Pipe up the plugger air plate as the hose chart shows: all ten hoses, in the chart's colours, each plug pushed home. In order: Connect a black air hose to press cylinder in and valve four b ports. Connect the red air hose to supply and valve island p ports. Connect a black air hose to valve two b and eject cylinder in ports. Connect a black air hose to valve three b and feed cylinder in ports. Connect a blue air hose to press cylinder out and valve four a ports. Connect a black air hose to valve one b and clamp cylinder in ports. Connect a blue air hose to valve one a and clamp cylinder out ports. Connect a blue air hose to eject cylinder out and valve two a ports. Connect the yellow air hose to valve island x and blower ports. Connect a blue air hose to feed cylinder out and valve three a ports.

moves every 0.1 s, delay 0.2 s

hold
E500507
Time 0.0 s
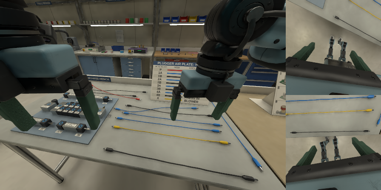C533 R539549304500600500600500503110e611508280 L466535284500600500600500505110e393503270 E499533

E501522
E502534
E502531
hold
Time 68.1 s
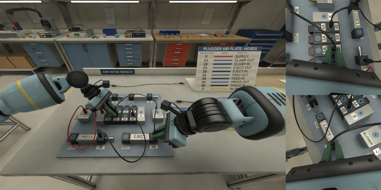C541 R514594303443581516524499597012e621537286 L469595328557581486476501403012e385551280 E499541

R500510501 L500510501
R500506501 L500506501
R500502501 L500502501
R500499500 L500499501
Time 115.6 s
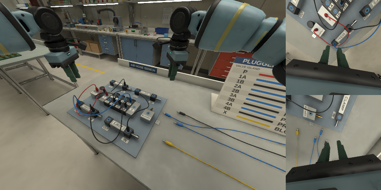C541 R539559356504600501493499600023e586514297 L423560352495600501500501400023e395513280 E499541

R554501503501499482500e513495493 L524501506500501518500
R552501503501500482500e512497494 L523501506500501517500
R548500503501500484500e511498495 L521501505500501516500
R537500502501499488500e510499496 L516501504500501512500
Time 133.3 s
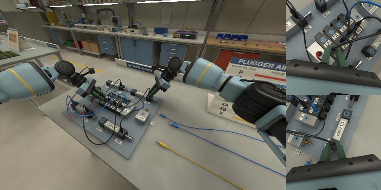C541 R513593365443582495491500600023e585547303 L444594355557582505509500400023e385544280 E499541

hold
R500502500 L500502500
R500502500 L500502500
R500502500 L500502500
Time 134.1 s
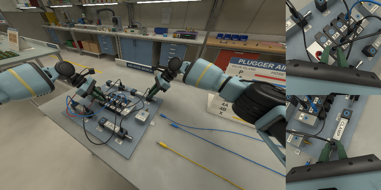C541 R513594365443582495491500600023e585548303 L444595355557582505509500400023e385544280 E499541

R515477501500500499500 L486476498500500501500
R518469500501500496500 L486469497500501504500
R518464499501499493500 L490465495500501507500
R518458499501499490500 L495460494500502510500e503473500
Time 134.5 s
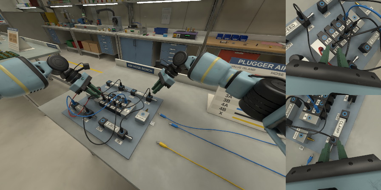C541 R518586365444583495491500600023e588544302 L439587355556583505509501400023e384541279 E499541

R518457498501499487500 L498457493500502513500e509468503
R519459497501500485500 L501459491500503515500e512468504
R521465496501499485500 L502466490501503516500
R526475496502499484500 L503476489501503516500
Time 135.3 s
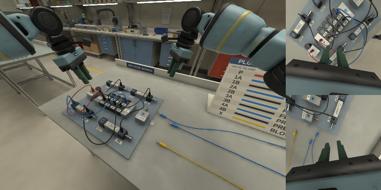C541 R538558363481598499489499599023e587521299 L439559347518598503501503400023e390520279 E499541

R537502494502499482500 L505502484500503518500
R537502495502499482500 L505502484500503518500e514485503
R537502495501499482500 L505502484501503518500
R537501494501499482500e509491493 L505501485501503518500
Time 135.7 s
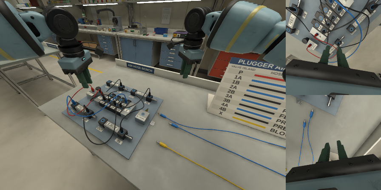C541 R555559361508600503487499599023e592517296 L441560340491600504495503400023e394515280 E499541

R536501494502499482500e510492493 L505501485500503518500
R535500495502500483500e510494493 L505501485500503517500
R532501495502500485500e509495494 L505500486500503516500
R525500496501499488500 L504500489500502512500
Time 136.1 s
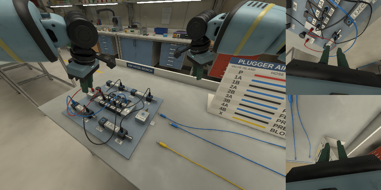C541 R571560359535594506485500599023e596514294 L444561333465594506489502401023e401509282 E499541

R517500497500499492500 L502500493500502508500
R508499499500500495500 L500500497500501504500
L500500499
hold
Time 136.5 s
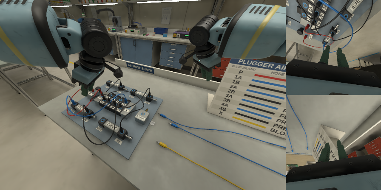C541 R580559357549587507484500599023e599512291 L445560329451587507486500401023e407506284 E499541

hold
hold
B499499494
B498498482
B497496468
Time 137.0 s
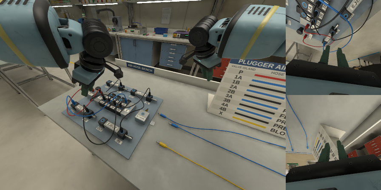C541 R581559357550586507485500599023e599512291 L445560329451587507486500401023e407506284 E499541

B495494455
B494493444
L501500499 B493493435
B493492430
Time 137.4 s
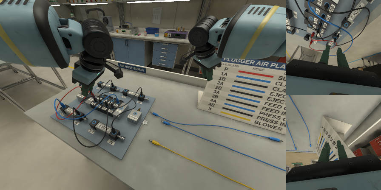C541 R581559357550586507485501599023e599512291 L445560329451587507486500401023e407506284 E499541

B492492427
B492492429
B493492432
B494493439
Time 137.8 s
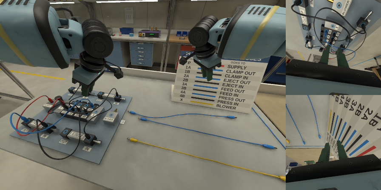C541 R580559357550587507485500599023e599512291 L445560329451587507486500401023e407506284 E499541

B495494449
B496495462
B498497475
B499499489
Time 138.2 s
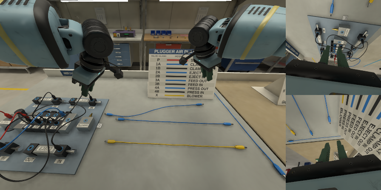C541 R580559357549587507485500599023e599512291 L445560329451587507486500401023e407506284 E499541

hold
hold
hold
hold
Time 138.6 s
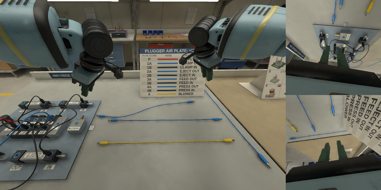C541 R580559357549587507485500599023e599512291 L445560329451587507486500401023e407506284 E499541

R499507501500500498500 L501507501500500502500
R496516502501500495500 L502516502501500506500
R493528504502500490500 L505527504502500510500e519507512
R492538505502500487500 L507536505502500513500e531504514
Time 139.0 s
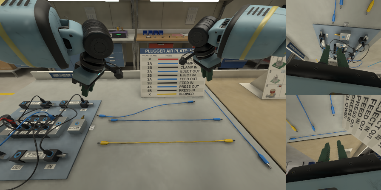C541 R580560357551586507485500599023e599512292 L445561329450586507486500401023e407506285 E499541

R491544505502499485500 L507543505502499515500e538508516
R490546505502499484500 L507544506502499516500e540517518
R489544505502500485500 L508543506502500515500
R489540505503500486500 L507539505503500514500
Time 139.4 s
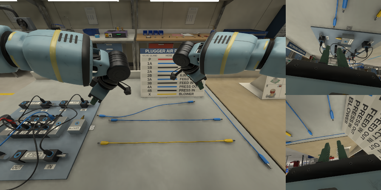C541 R577575359565575510484500599023e591519297 L448576331434575509487500401023e420509291 E499541

R492530504502499489500 L505530503502500511500
R495519502501499493500 L504519502501500507500
R498509501501500497500 L502509501
L501503500
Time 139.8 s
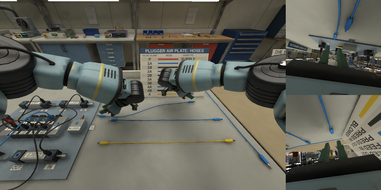C541 R572592361579560513484500599023e579530303 L451593333420559510487500401023e435520297 E499541

hold
hold
hold
R503503500 L497504500
R506508500500501500500 L493508501500499500500
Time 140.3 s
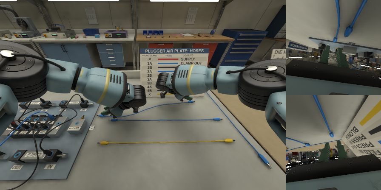C541 R572595361581557513484500599023e577532303 L451595333419558511487500401023e437523298 E499541

R510513501e502504500 L489513501500498500500
R511516502500501500500 L488516501500498500500
R508515501 L491515501500498500500
R505514500 L495513500
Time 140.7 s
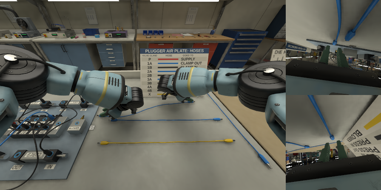C541 R575599362581557513485500599023e578534303 L448599333419558509489500401023e435525299 E499541

R502510500 L498510500
R500507500 L500507500
hold
hold
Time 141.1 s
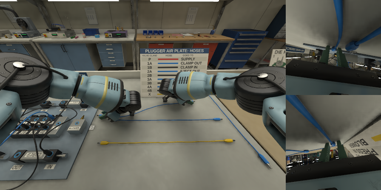C541 R577604362581557512485500599023e578537304 L446604333418557508490500400022e434529300 E499541

hold
R499504500500500501477 L500504500500500500477
hold
L500504501499500499500
L500504502
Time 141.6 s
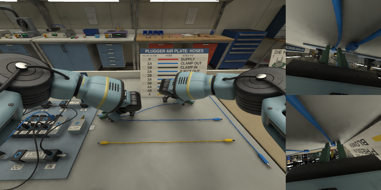C541 R577604362581557512486500599015e578537304 L446604333418556508490501400016e435529300 E499541

R500504502
hold
hold
R499499502499500502500e501501501 L500499502500500497500e498494499
R499493502499500504500e506492498 L501493502500500495500
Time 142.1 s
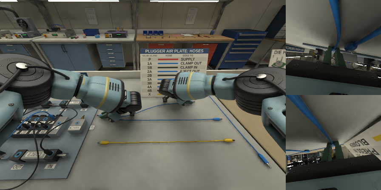C541 R577604362581557512486500599012e578537304 L446604333418556508491500400012e435529300 E499541

R499482501499499508500e512483497 L501482501500499493500
R496474499498499510500e514479495 L503474499500499490500
R491469500498500513500 L505469500501498487500
R487470500498500515500 L508470502501498485500
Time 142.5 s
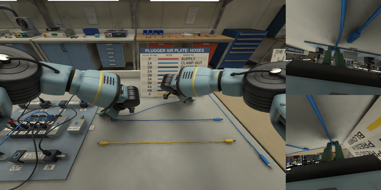C541 R576598362576564512485500599012e581534303 L446599333423563507491501400012e432525298 E499541

R484469501497500517500 L510470504500497483500
R480469501497499518500 L512469505500497482500
R479469501497499519500 L513469506501497481500e481485489
R479469501497499519500 L513469505501497481500
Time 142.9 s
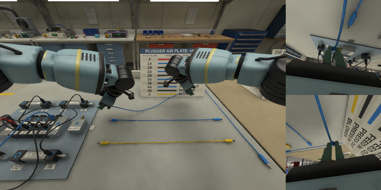C541 R570585362559580509485501599012e586526300 L450586335440580506496504400012e422516294 E499541

R479469501497500519500e501486496 L514468505501498481500
R478468501497500518500e499489497 L514469505500498481500
R477468501497499518500e498492498 L513470506500497481500
R477471501497499519500e497494499 L513471506501497481500
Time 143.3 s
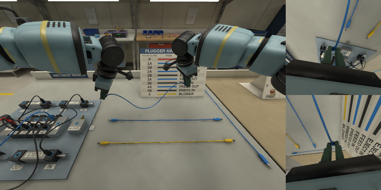C541 R561571362534594505484501599012e589520298 L456572337465593505501506400012e414511290 E499541

R475476501497499519500e496498500 L515476506501497481500
R474482501497499519500e494500503 L517481507500497481500
R471489501496500519500 L518488508500497481500
R469493502497500519500 L518493509501497481500
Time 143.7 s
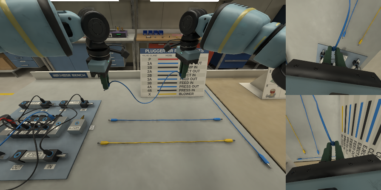C541 R550559363506600500482501598012e587517298 L462560340493600506508506400012e408509287 E499541

R469495502497499518500 L518495509501497481500
R469494502497499519500 L518494509501498480500
R469494501497500519500 L519494509501498480500e491511500
R469494502497500519500 L518494509501497481500
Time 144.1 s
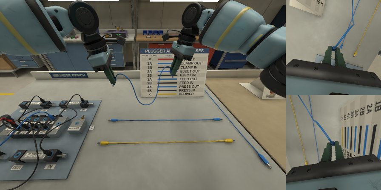C541 R537556363479598495481501598012e584520300 L470557344521597507514505401012e404514287 E499541

R470493502497500518500 L518493508501497482500
R473494501497500516500 L516494508500498483500
R480496501498500512500 L512495506500498487500
R487497501499499509500 L508497504500498491500
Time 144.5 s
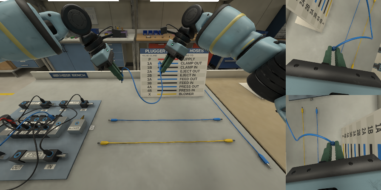C541 R524553364453588490481500598012e581525301 L478554348547588510518502402012e401519287 E499541

R494498500e499499500
R498499500500500501500
hold
L500500500
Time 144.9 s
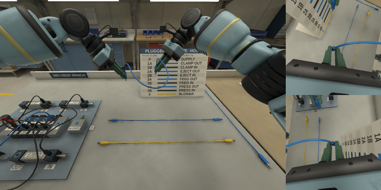C541 R518552364444582488480500598012e580527302 L481553349556582511520500402012e399523287 E499541

hold
hold
B500501502
B501504507
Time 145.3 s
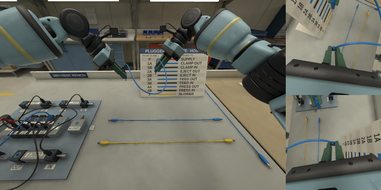C541 R518552364444582489480500598012e580526302 L481553349556582511520500402012e399523287 E499541

B503510517
B506516528
B507522537
B508526545
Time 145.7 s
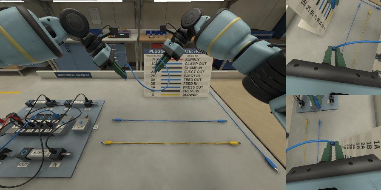C541 R518552364444582489480500598012e581526301 L481553349556582512521500402012e400523288 E499541

B509530552
B510533558
B510535561
B511536562
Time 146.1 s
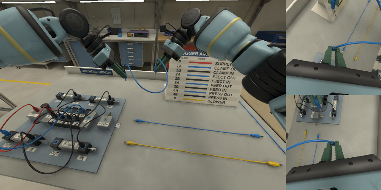C541 R518552364444582488480500598012e583526300 L481553349556582512521500402012e403523289 E499541

B511536561
B510534558
B509531554
B508527548
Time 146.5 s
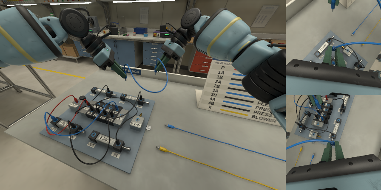C541 R518552364444582488480500598012e584526299 L481553349556582511520500402012e403523289 E499541

B507523541
B506518532
B504512522
B502506511
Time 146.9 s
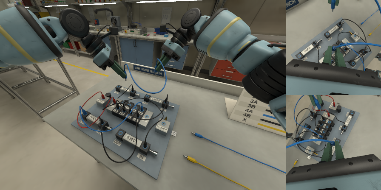C541 R519552364444582488480500598012e582526301 L481553349556582511520500402012e402523288 E499541

hold
hold
hold
hold
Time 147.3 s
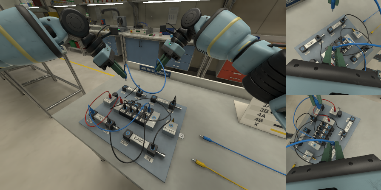C541 R519552364444582489480500598012e579526302 L481553349556582511520500402012e399523287 E499541

R499500500
hold
hold
hold
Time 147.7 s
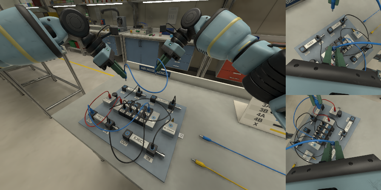C541 R519552364444582488480500598012e580526302 L481553349556582511520500402012e399523287 E499541

hold
hold
R500507500 L500507500
R500517500 L500517501
R500530500 L500530503
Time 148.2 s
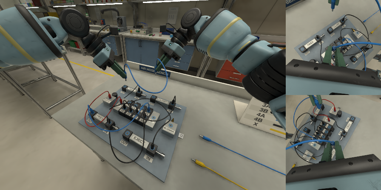C541 R519552364444582489480500598012e580526302 L481553349556582512520500402012e399523287 E499541

R500539500500501500500 L500540503500501500500
R501543500 L500543503e496519502
R501542500 L500542502e496517500
R500537500e505516500 L500536501e497516501
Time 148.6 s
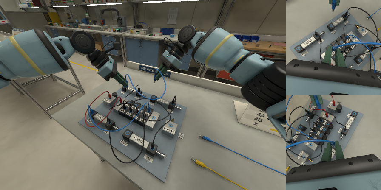C541 R518567364444582489481500598012e584533302 L481568350556582511519500402012e398529288 E499541

R500531500 L500531500e499513501
R500520500 L500521501500500499500
R500515500 L500515500
R500507500 L500507500
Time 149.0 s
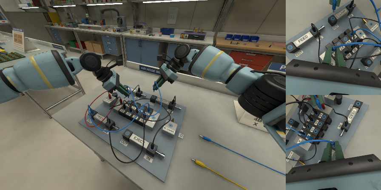C541 R519582364444582489480500598012e586541303 L481583351556582511519500402012e397536288 E499541

hold
hold
hold
hold
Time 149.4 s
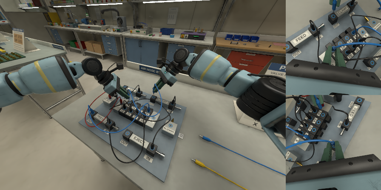C541 R519585364444582489480500598012e586543303 L481586351557582511519500402012e397539289 E499541

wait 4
R501503500 L501502500
R501507499 L501505499
R501511499 L501509498
R501513499 L501512498
R501512499 L501512499
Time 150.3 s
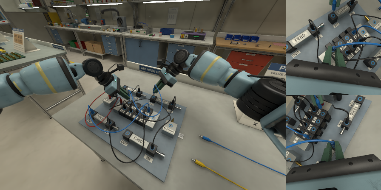C541 R519587364444582489480500598012e587544302 L481587350557582511519500402012e397539289 E499541

R500510500 L501510500
R500508500 L501508500
R500507500 L500505500
hold
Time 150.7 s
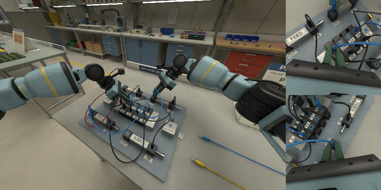C541 R519591363444582488480500598012e587547302 L482592350557582511519500402012e397542289 E499541

L500504501
hold
hold
R500507501 L500506501
R500510501 L500509501
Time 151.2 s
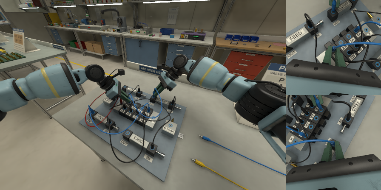C541 R519592364443582489480500598012e587548303 L482592350557581511519500402012e397542289 E499541

R500513501 L500512501
R500514501 L500513501
R500516501 L500515501
R500518501 L500517501
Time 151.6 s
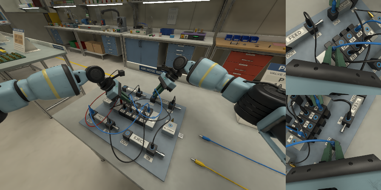C541 R519593364443581489480499598012e587549303 L482594351557581511519500402012e397543289 E499541

hold
hold
hold
R500510501 L500509501e501498501
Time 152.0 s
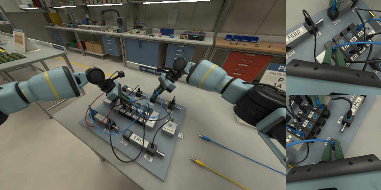C541 R519594364442581489480499598012e587550303 L482595351558581512519500402012e397545290 E499541

R500506501e500498501 L500505501e502495501
R500502501 L500502501499500502500
R500499501 L500499501
R500498501 L499498500
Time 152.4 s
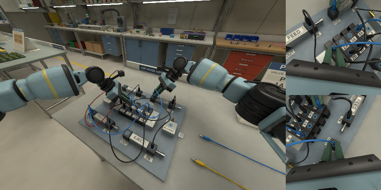C541 R519593363443581489480499598012e588548302 L482594350557581511519500402012e397543289 E499541

hold
hold
R500498501500501500511 L499498501500500500511
hold
L499499500
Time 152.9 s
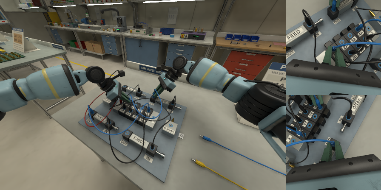C541 R519593363444582488480500598012e587548302 L482594350557582511519500402012e397542289 E499541

hold
R500502500
R500503500 L501502500
hold
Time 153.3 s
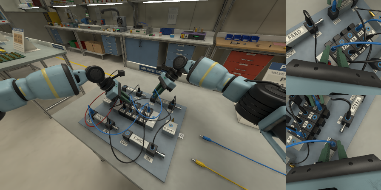C541 R519593363444582489481500598023e587547302 L482594350557582511519500402023e397542289 E499541

R500502500 L500502500
R502499500 L498499500
R505494500 L495494499
R509486501 L491487498
